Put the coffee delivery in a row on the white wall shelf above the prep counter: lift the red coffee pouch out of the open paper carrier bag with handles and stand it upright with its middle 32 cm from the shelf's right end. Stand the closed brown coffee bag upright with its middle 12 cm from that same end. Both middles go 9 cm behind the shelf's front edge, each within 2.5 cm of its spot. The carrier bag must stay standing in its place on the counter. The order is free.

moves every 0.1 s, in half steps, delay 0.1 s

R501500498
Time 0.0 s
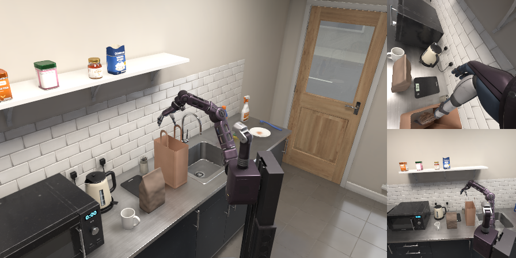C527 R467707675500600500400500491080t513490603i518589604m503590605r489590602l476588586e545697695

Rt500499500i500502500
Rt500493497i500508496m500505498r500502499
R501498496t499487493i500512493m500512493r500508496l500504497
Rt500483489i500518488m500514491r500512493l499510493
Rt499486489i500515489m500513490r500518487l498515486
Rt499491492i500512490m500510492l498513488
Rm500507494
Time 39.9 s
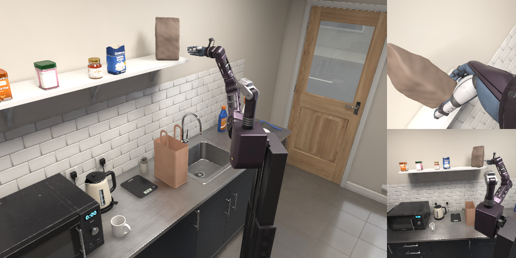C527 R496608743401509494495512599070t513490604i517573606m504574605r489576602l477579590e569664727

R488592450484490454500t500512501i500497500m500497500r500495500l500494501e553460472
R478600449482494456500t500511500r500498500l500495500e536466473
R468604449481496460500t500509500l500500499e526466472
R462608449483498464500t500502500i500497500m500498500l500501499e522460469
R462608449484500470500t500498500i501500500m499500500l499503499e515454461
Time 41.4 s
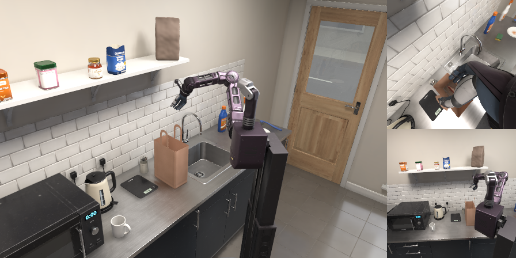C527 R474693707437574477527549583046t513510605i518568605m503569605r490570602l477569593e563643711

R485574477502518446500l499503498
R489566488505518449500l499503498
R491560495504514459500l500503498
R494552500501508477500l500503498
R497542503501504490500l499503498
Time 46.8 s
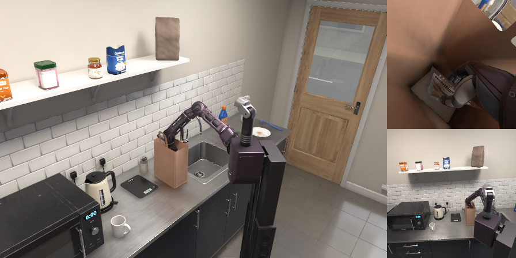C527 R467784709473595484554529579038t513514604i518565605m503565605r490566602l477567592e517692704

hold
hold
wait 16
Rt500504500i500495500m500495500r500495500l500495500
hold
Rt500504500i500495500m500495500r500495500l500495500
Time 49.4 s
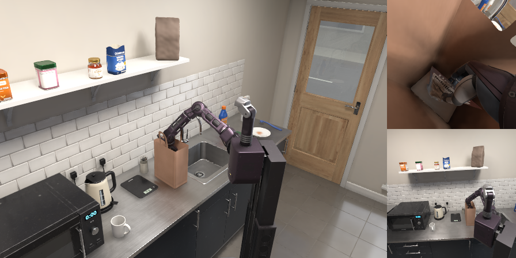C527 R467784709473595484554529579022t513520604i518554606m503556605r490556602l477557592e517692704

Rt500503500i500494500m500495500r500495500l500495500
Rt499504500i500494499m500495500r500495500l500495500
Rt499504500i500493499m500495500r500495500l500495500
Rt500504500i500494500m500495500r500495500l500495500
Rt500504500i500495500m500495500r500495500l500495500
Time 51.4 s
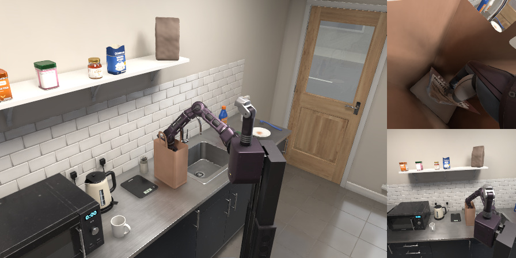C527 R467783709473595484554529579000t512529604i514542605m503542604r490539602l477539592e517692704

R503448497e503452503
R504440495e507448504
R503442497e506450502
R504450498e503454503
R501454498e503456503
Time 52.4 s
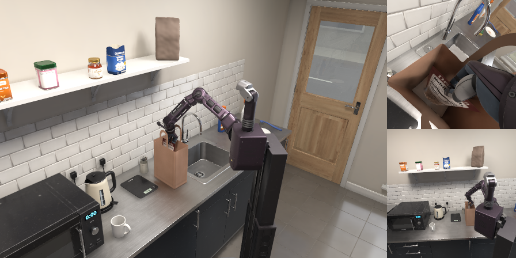C527 R467760709473595484554529579000t512530604i514542605m503542604r489539602l477539592e517669704

hold
Ri499491496
Ri499493497r501497499
hold
Rt501516494i499490496
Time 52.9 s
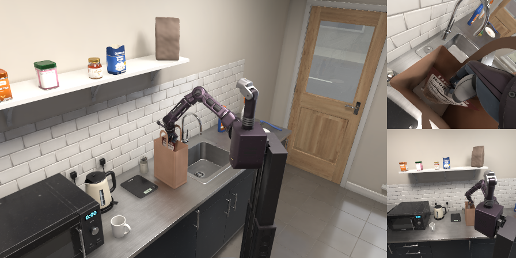C527 R467759709473595484554529579000t512530603i518543605m503542604r489539603l477539592e517667704

hold
hold
hold
Ri500488495
hold
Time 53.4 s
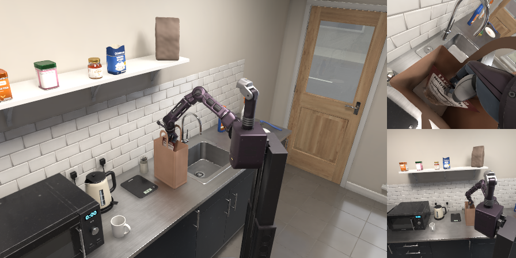C527 R467759709473595484554529579000t513530603i516543606m503542604r489539603l477539592e517667704

hold
hold
hold
hold
hold
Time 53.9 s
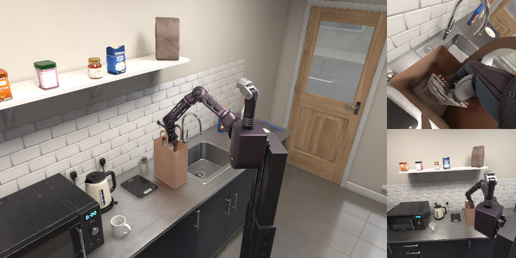C527 R467759709473595484554529579000t513530603i517543606m503542604r489539603l477539592e517667704

hold
hold
hold
hold
Rt499515494r501497498
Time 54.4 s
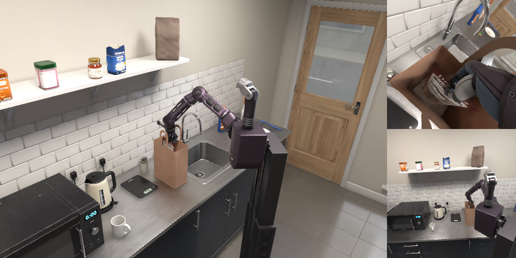C527 R467759709473595484554529579000t513530603i517543606m503542604r489539603l477539592e517667704

hold
hold
hold
hold
hold
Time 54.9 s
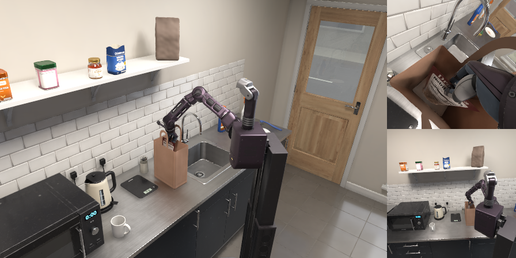C527 R467759709473595484554529579000t512530603i517543606m503542604r489539602l477539592e517667704

hold
hold
hold
hold
hold
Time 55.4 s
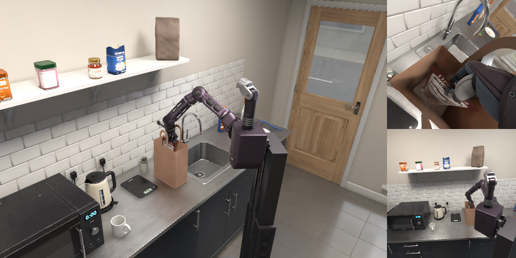C527 R467759709473595484554529579000t512530603i517543606m503542604r489539602l477539592e517667704

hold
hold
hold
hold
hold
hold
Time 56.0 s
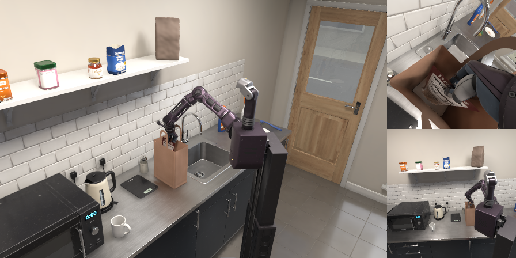C527 R467759709473595484554529579000t512530603i517543606m503542604r489539602l477539592e517667704

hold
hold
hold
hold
R504474498
R504448498503498500500
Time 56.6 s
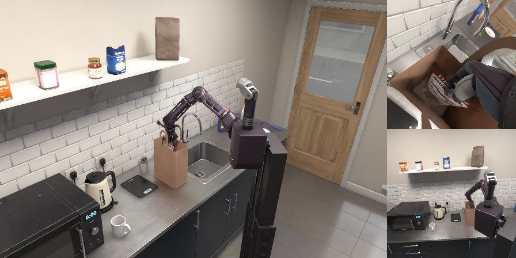C527 R467759709473595484554529579000t512530603i517543606m503542604r489539602l477539592e517667704

R504418498504496498500
R505396497507494495500
R505378497510490495500
R505372497511486496500
R508368497513480498500
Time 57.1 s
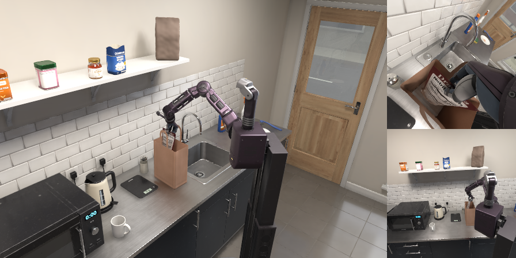C527 R467738709476596487551524583000t512530603i517543606m503542604r489539602l477539592e524656703

R513370498513474500500
R519372503512470508500
R525374505511468515500
R533378510508468525500e602456511
R541382511502468531500e616466518
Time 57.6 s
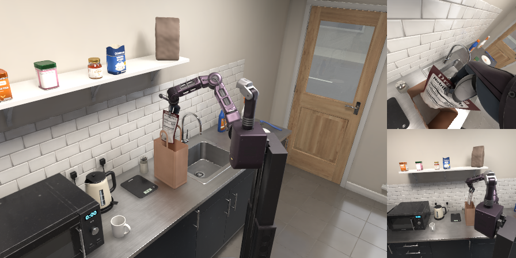C527 R470705710475596492529516594000t512530603i517543606m503542604r489538602l477539592e540643703

R549386510496468536500e626490537
R559394505490470533500
R573418489486474520500e610516531
R584448467486474501500t499514495m500498498r500499500e590508509
R579492441493470484500e564504499
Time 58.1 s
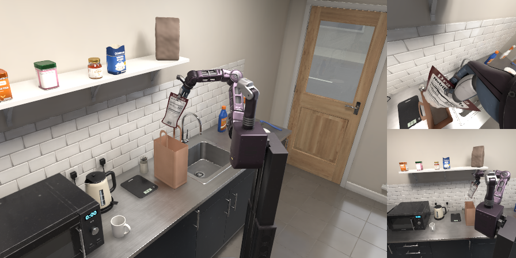C527 R483678711454586478498524597000t512530603i517543606m503541603r489538602l477539592e570641710

R567534428500464476500e542498491
R551558431503454481500e532510506
R539566439503446490500t499517494m501498500
R532564451500440500500
R526560457496438507500
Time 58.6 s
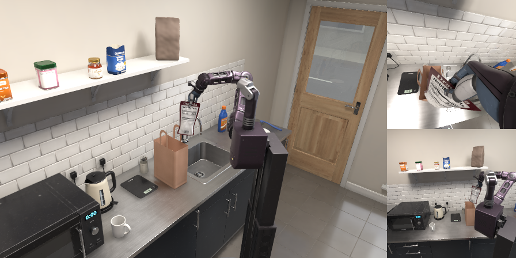C527 R500686695477591465467527590000t512530604i517542605m503541602r489539602l477539592e583643711

R519560456492438512500
R513560454490438512500
R503562450488438511500
R493564447488440511500
R483570443488442508500
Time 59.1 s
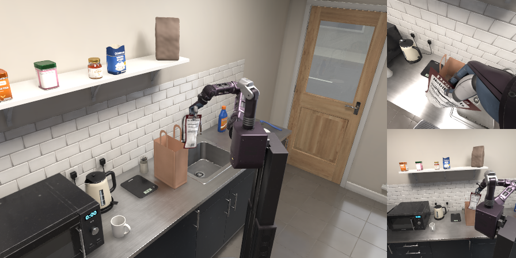C527 R505702684493587450422526557000t512530604i517542605m504541603r489539602l477539592e585665727

R474574438489444507500
R462578431493450505500
R450582426499460504500
R439582424505470504500
R431578420507480504500t500517494m500497499r501498499e357668473
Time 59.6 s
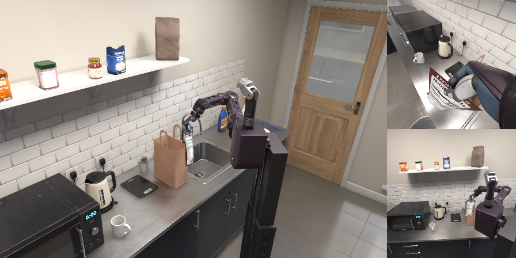C527 R498722667513583446403523512000t512530604i517542605m504541603r489539602l477539592e564687734

R427576419510490503500e368634448
R426572418516498503500e382580435
R426572421519502503500e394542433
R426574423520506504500e402516429
R425576428520510504500e409500428
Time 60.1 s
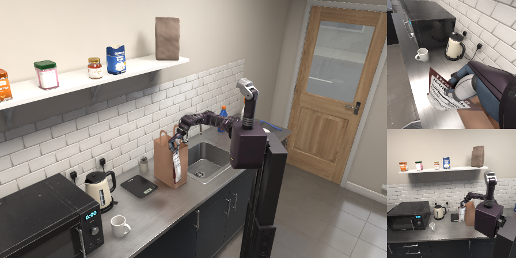C527 R479743648516589457402520505000t512530604i517542605m504541604r489538602l477539592e530717721

R424578432521512503500e413492420
R426580436521514503500e418484414
R430582440521514503500e425480406
R439580451520514501500t501517493e439486411
R453572462517514502500e458508420
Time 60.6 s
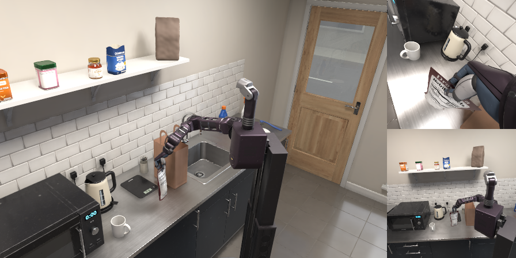C527 R459765631512596474403517517000t512530604i517542605m504541604r489539602l477539592e508715700

R468560475511512502500e477522441
R482546487507508501500e490522462
R490536494
R494530495
R498524496500502500500
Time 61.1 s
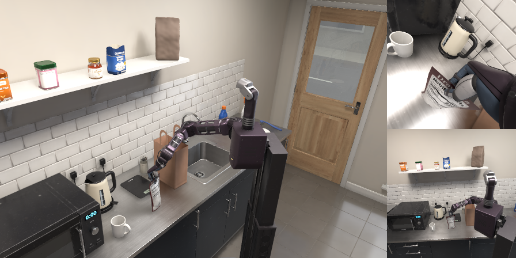C527 R451780625511598482404515525000t512530604i517542605m504541604r489539602l477539592e501719685

R500520497
R501510498502502501500
hold
hold
hold
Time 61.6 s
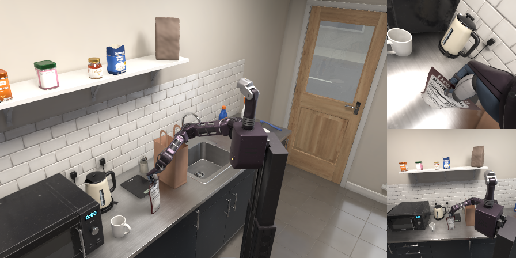C527 R450784625510598483405514526000t512529604i517541605m504540603r489539602l477539592e501721684

R501506498t501514495i500493497m500499499
Rt500505499i500498499r500499500
Rt500499500i500501500m500501500r500501500l500501500
Rt500497500i500504500m500504501r499504500l500504500
Rt500496500i500507501m500506501r500503499l500505500
Rt500485499i500522500m500517501r499523500l499522501
Rt501472499i500529500m500526502r499530501l500524502
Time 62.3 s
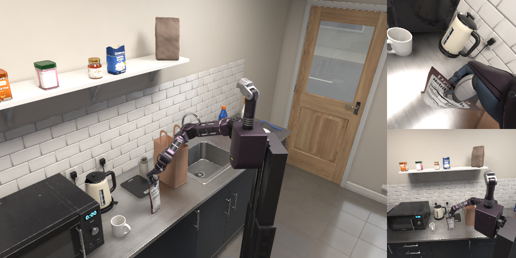C527 R450785624510598483405514526005t512526605i517544605m504543604r489541602l477542592e501722683

Rt501466498i500532500m500537501r499536501l498535497
Rt501469495i500532497m500535499r501529500l499528493
Rt500484497m500524498r502524497l499522491
Rm500512498l501512494
Rr501508498l501508495
